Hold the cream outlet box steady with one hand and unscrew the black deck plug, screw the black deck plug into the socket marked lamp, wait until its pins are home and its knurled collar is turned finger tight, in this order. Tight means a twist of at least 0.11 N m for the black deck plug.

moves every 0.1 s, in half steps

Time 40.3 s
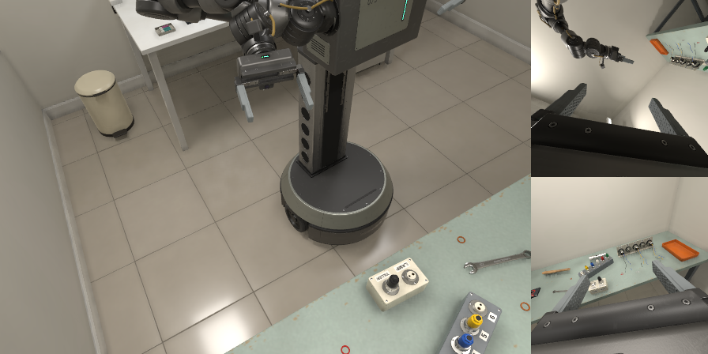C550 R497618390524534409404494472110e426597481 L579599464420507440557543430110e692617500

hold
B503500497
B510500488
B520500474
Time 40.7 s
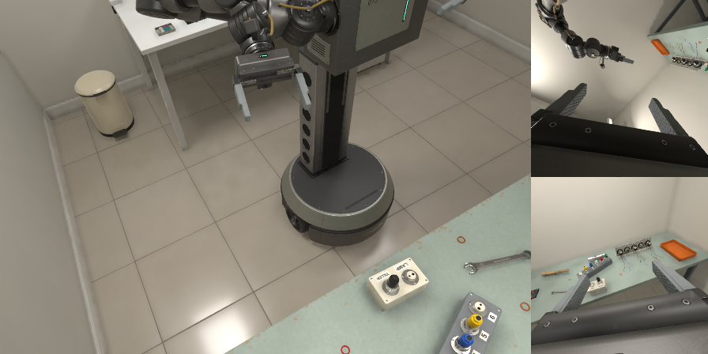C550 R495617390522533408404494474110e426597481 L579599462419507441555543429110e692617497

B529499462
R500504494 L500502492 B539498450
B546498442
R496500499e503492509 B553497434
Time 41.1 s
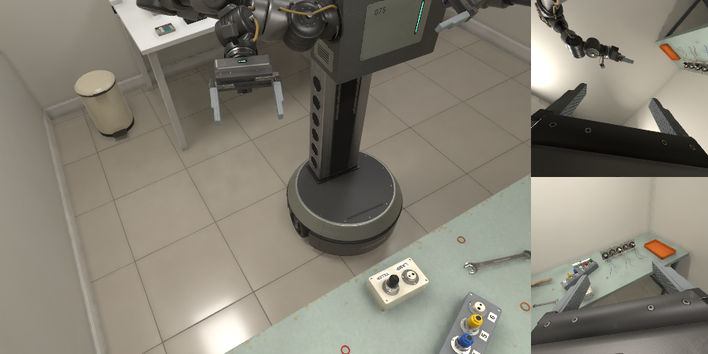C550 R480618385508534406401494489110e425598487 L574599444411507454544543421110e691617466

B557496428
R497500501 B561495421
L497502497 B562495422
B563495423
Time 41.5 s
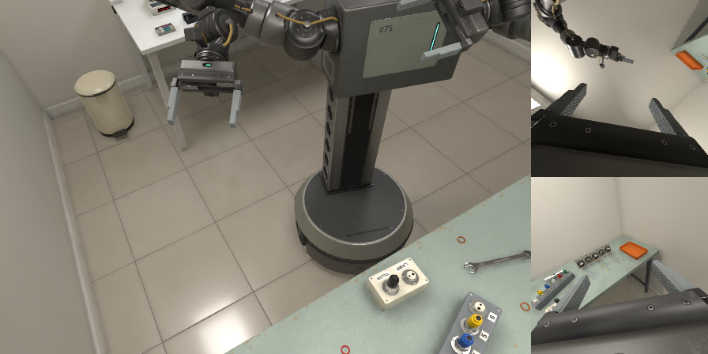C550 R456618385486534407401494512110e427597497 L561599420403507476524543413110e681617416

B560496427
B555496431
B550497436
B544497445
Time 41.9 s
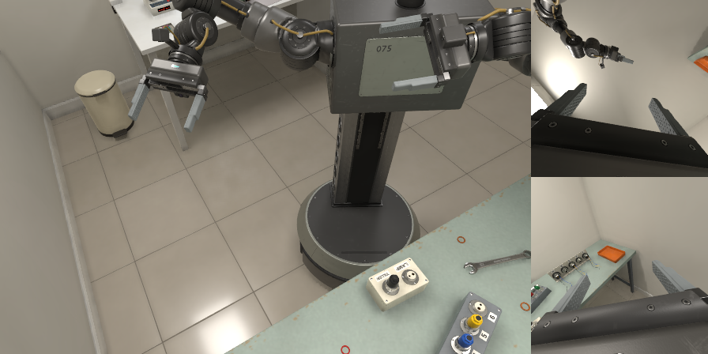C550 R436618388468534411405494531110e430597504 L546600402400507496507544410110e661617372

L501498504 B536498456
R502498501 B527499467
B517499481
Re497502495 B508499490
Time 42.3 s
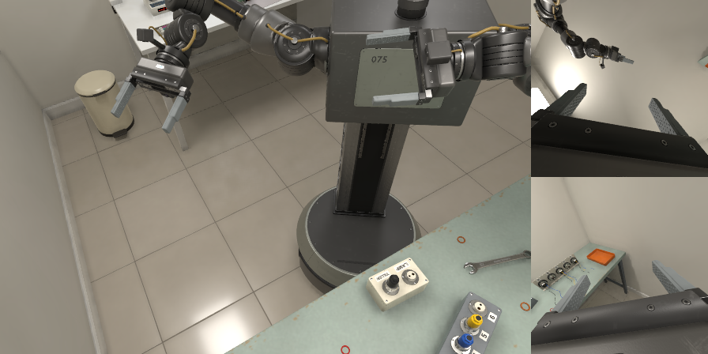C550 R427618390461534415408494540110e431597507 L538600394400507505499544410110e648617352

R505496504 L505498506
hold
hold
hold
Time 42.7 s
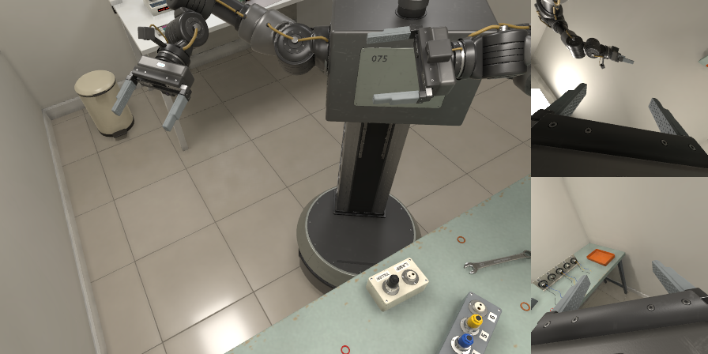C550 R428618390461534415408494540110e431597506 L538599395400507504499543410110e648617351

hold
R500500500
hold
hold
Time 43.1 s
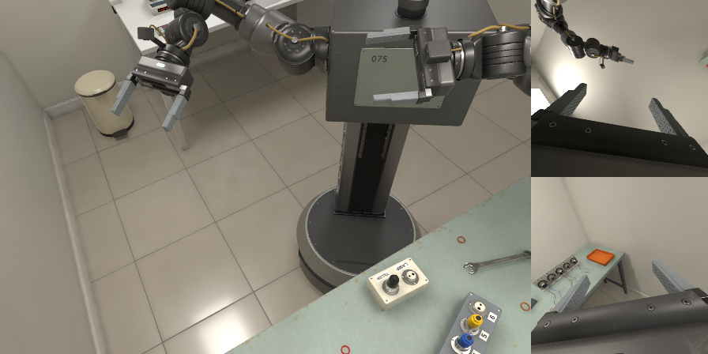C550 R427618390461534415408494540110e431597506 L538599395400507505499543410110e648617351

hold
L501500498
R502516488504496495500 L493510496499500496497 B500500500
R504542468509486484500 L482528490496500486500
R505564449514478477500 L471544485494502479494
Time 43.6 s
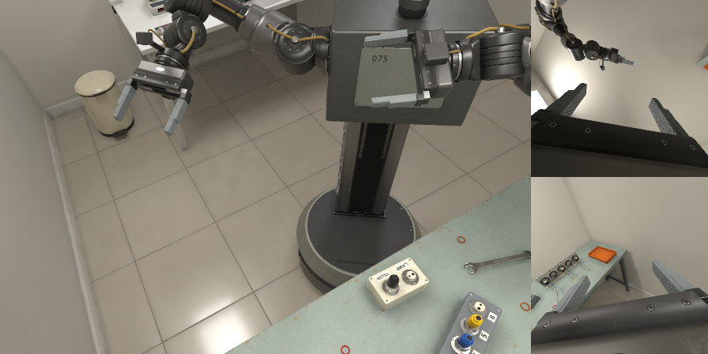C550 R428621388466538414407497536110e429600504 L537602394401511505501542409110e646617351

R508574442516476476500 L466550481495502477500
R516572442516474476500 L471552480495502477497
R526568443514472477500 L478550483494502479500
R534564446511472478500 L483550482494502479497
